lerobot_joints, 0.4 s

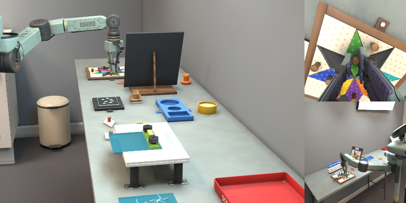R joints -70 102 87 79 79 95 59, 741 292 39, 0 0 -100, -93 -37 0, 12. Torso joints 604. Base. Camera 391 -1992 589, 22 93 -30, 97 -23 1
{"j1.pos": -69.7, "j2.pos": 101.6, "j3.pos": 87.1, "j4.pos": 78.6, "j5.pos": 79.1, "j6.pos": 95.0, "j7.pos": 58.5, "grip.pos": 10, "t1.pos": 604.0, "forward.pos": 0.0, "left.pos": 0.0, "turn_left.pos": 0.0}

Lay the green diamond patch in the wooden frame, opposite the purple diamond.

{"j1.pos": -69.7, "j2.pos": 101.3, "j3.pos": 87.3, "j4.pos": 78.8, "j5.pos": 79.4, "j6.pos": 94.7, "j7.pos": 58.4, "grip.pos": 0, "t1.pos": 604.0, "forward.pos": 0.0, "left.pos": -0.2, "turn_left.pos": 0.0}
